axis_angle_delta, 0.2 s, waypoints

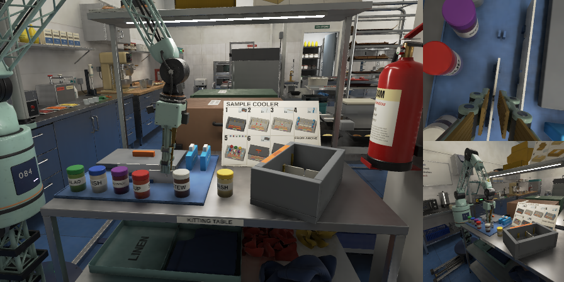R 708 -1 937, -15 0 -99, 1 100 0, 18. Base. Camera 988 -910 1302, -12 95 -28, 99 12 -2

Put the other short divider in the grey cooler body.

position: -0.1 0.0 -2.9; rotation: 0.03 -1.00 0.00 0.4
base: 0.0 0.1 0.0
